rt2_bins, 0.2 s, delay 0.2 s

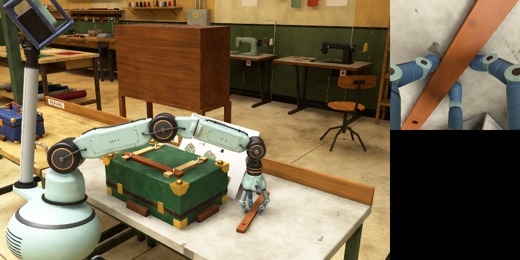R 431 -519 15, 0 1 -100, -28 96 1, 39, tips 0 -30 147, 24 14 146, -21 13 147. Base. Camera -726 -1255 774, 71 63 -31, 66 -75 -1

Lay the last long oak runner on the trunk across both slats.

0 128 128 134 127 130 125 225 128 128 128 130 128 129 128 128 128 128 128 128
